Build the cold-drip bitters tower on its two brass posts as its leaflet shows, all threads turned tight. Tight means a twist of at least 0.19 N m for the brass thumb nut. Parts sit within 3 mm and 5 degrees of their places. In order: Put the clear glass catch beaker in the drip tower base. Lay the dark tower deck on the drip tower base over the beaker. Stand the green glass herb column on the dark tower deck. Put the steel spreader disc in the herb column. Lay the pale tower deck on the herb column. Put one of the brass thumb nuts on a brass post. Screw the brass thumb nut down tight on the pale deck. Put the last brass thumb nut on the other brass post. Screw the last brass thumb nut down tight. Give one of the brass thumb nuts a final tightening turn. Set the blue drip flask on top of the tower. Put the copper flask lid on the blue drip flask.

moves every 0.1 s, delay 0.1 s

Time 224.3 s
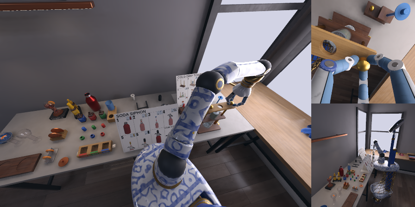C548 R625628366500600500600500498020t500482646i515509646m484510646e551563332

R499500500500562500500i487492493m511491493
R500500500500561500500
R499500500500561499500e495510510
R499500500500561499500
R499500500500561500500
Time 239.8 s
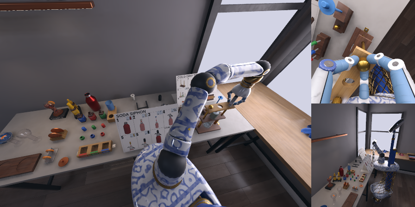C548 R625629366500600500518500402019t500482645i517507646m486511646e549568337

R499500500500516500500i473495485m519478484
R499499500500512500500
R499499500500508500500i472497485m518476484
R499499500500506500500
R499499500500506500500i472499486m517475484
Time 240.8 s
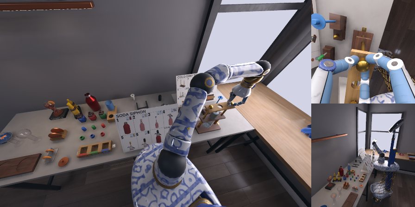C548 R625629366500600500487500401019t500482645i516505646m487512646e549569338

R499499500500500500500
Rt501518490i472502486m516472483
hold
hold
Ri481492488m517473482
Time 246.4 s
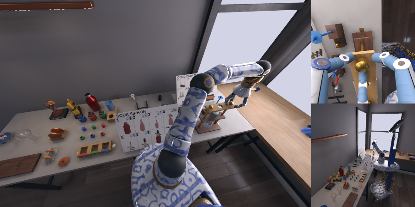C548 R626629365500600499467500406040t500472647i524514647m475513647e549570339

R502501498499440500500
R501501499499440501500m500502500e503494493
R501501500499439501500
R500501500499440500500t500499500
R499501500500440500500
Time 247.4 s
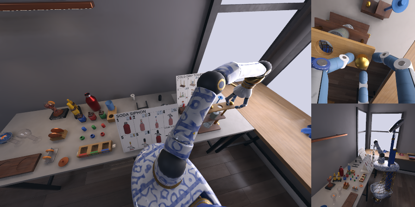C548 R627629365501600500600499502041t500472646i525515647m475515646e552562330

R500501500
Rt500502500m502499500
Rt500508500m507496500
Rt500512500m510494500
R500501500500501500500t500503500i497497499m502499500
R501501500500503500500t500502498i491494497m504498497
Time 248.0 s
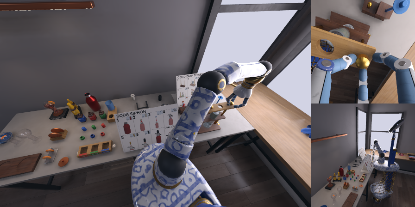C548 R626629365501600500600499502031t500478647i524514647m482510647e553562330

R502501500500508500500t500502497i490494496m503498496
R501501501500513500500t500508497i488493496m509495496
R500500501500519499500t500510497i491495497m508496497
R501500500500523499500t500510497i491495497m507496498e496505507
R501500501500526499500t500511496i490494495
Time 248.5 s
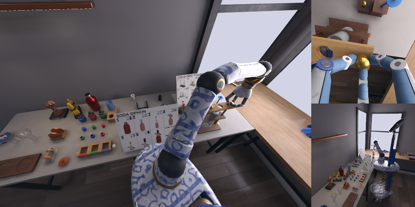C548 R626629364501600499597499477020t500478646i517510645m490506642e552563332

R501500502500491500500i489493495
Rt500513495i488493494m504496498
Rt500514494i489491494m506495496
hold
Ri491489494m507497496
R500500500500497500500t500507497i495494497m504498498
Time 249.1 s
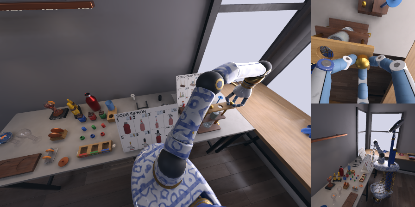C548 R626629364501600499599499485019t500478646i514511645m489505643e552563331

R500500501500492500500t500500501i499500500m500500501
R499499502500478500500t500499500i501500500m499501500
R498499502500458500500t500498500i502500500m499501500
R498500502500444501500
R498499503500440501500
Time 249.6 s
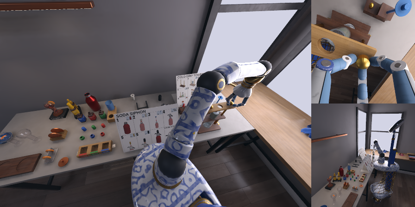C548 R626629365501600500599500517023t500477646i515514645m487506644e552562330

R498499502500440501500t500501500
R498499501500439500500
R499499501500440500500i499498499m504501498
R499499501500440500500i499498499m505501498
R499500500500440500500m506501498
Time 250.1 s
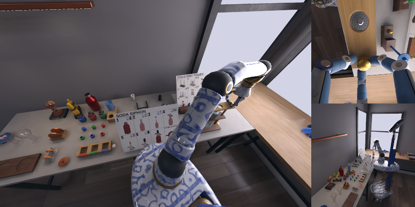C548 R625628366500600500531500595026t500477646i517513645m483506644e555559325

R499500500500440500500i499498499m506500498
R499500500500452500500i499498499m507500498
R499500500500475500500m508501497
Rm508501497
Ri498498499m509501497
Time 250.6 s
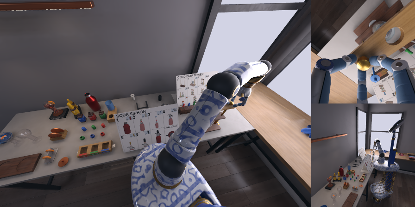C548 R625628366500600501448499585025t500477646i516513645m484506644e558558321

Ri498497499m509501497
Rt500505500i505499502m498505502
Ri505500502m496505503
R499500499499502500500t500505500
Rt500501499i499499500m501500500
R499500500500505500500t500504497i493496497m506496497
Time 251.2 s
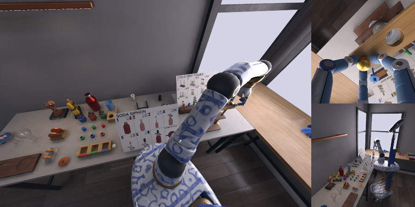C548 R625628366500600500448500586027t500481647i521512646m481511646e558558321

R499500500500510500500t500508496i488493495m511493495
R500499500500516500500m511494495
R500499500500521500500i493496497m509495496
R500499500500525500500m508494496
R499499500500526500500m506493496
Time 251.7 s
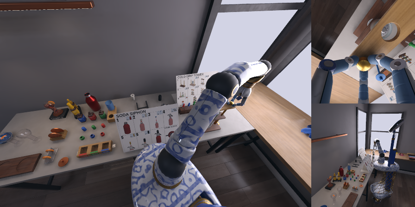C548 R625629366500600500472500596021t500482645i518508645m485511645e557558322

R499499500500526500500i491499496m505492496
R499500500501526500500t500508497i488500496m506490496
R500500500500495500500t500509496i487500495m507488495
R500499500i487502496m506487495
Ri489502496m507486494
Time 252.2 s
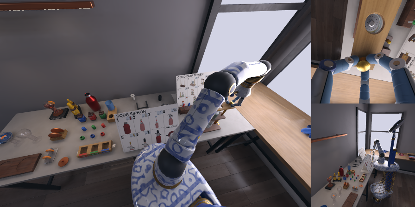C548 R625629366500600500499500600020t500482646i517506644m486512645e557558323

hold
hold
R501500500500502500500t500512494i486498494m511486492
R501500500500505500500t500517491i479494489m518482487
R501500500500508500500t500518491m518481486
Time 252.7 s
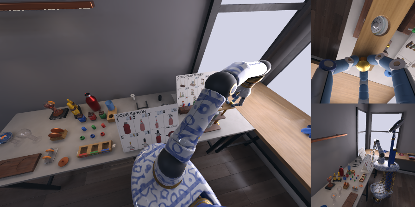C548 R625629366500600500493500600020t500482645i516507644m485511645e557558323

R501499500500511500500i478495489
R501499500500514500500m517480486
R501500500500515500500i478497489m517479486
R501500500500516500500
R501499500500516500500t500518490i477499488m516477485
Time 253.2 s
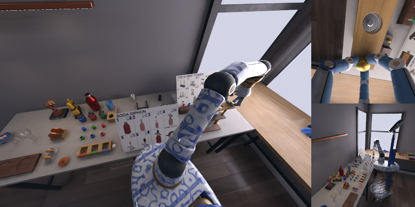C548 R625629366500600500516500599019t500483645i517505644m486512645e556559324

R501499500500512500500
R500500501500508500500t500516491i474501488m518482486
R500500500500500500500
R500500500500497500500
hold
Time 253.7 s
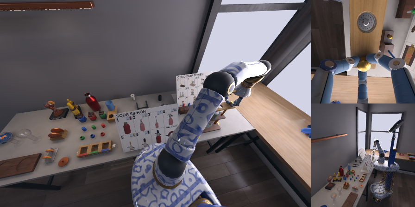C548 R625629365500600500524500597019t500484645i518505644m484508645e556559324

Ri474502487m519482485
hold
Rt500513493i478497489m517484487
Rt500506498i491499497m508493496
Rt500499500i501500500m500500501
Rt500499500m499500500
Rt500499500i501502500m498500500
Rt500498499i501502500m498500499
Rt500495499i503504500m496502499
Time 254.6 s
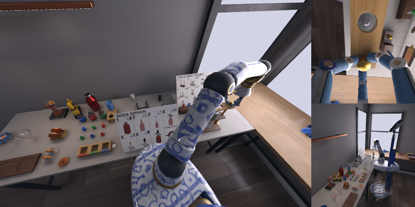C548 R625629365500600500524500597023t500482646i520505645m482509646e556559324

Rt500493500i504506501m496503500
Rt500494501i502506501m496503501
Ri501504501m498503501
Rt500498501i500502501
Rm499501501
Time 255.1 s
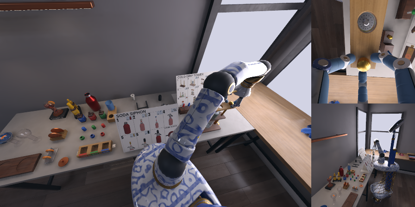C548 R625629365500600500524501597036t500474646i523512646m477513646e556559324

Ri500501501
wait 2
R500489500i498499499m502499499
R499477500t500504499i494497498m506497498
R495470499500497500500t500501500i499500500m501500500
R488470497500493500500t500502499i497499499m503499499
R473476494500487500500t500499501i502501501m498501501
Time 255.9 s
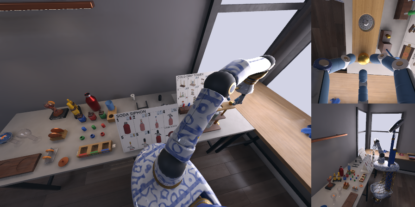C548 R624620365500600500521500598032t500475646i520512646m479512646e554556322

R459484491500482500500
R447492489501479501500
R443498488502478502500
R446505488500478501500
R454511491499479500500
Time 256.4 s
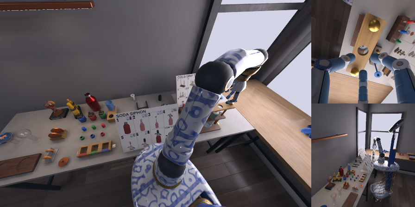C548 R603614361499600502491498600035t500474647i522513647m478513647e539542311

R468520495498485499500
R482527497499491499500
R493529499499496500500
R498524500
R500514500
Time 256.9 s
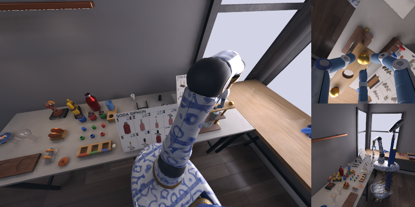C548 R589625358500600500468500595035t500474647i522513647m478513647e532538304

R500505500
hold
hold
Rt500506500i496497500m504498500
hold
R500499500500501500500t500506500i496497500m504498500
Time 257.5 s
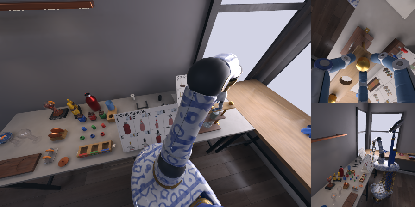C548 R588628358500600500468500595033t500476647i521512647m479512647e532538306

R500499500501503500500t500505500i495498500m504497500
R500500500501507500500t500502500i496498500m504497500
R500500500500512500500t500503498i497498498m503498498
R500500501500518500500t500507496i492495495m508496495
R500500500500523500500t500511495i486493493m513493493
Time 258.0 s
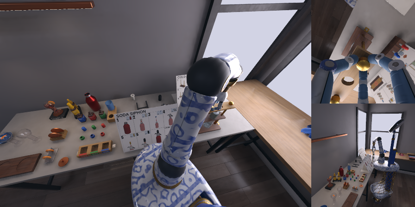C548 R589628358500600500478500597023t500481647i517509647m483510647e532538306

R500500500500525500500t500513494i485494492m513492493
R500499500500526500500i484494492m512490493
R500499500500526500500
R500499500500526500500i483494492m512489493
R500499500500526500500
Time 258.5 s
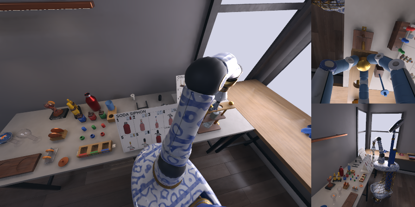C548 R589629358500600500525500597020t500482646i517507646m486511645e531539307

R500499500501526500500m511488493
R500500500500500500500t500512494i482496491
hold
hold
hold
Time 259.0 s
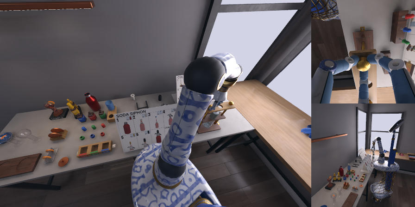C548 R589629358500600500539500592020t500482646i517508646m485510646e531539307

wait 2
R500499500500502500500t500518491i476492486m517484487
R500499500500505500500t500519490i474491485m519483486
R500500500500508500500
R500500500500511500500m519482486
R500499500500513500500
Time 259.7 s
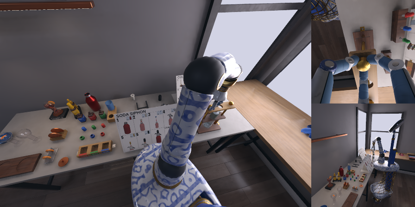C548 R589629358500600500546500589019t500483646i516507646m486510645e530539308

R500499500500515500500
R500499500500516500500
R500499500500515500500i473493485m518481486
R500500500501512500500
R500499500501508500500
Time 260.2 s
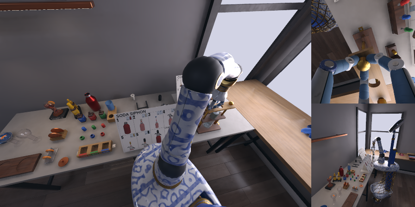C548 R589629357500600499565500576019t500483646i517506645m487511645e530539308

R500499500500506500500t501519490i472494485m517479486
R500500500500506500500
R500499500500506500500t501519490i472495485m516478486
R500500500500499500500
hold
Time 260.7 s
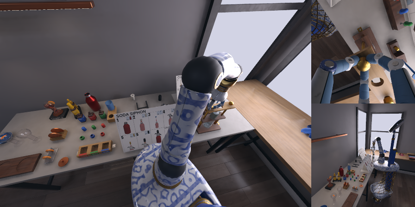C548 R588629358500600500573500568019t500483646i517506646m487511645e529539308

Rt501519490i471496485m516477486
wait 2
Rt501516492i477494488m515483488
Rt500506497i491498496m506493496
Rt500499500i500501500m500501500
Rt500499500i501501500m499500500
Rt500498500m498500500
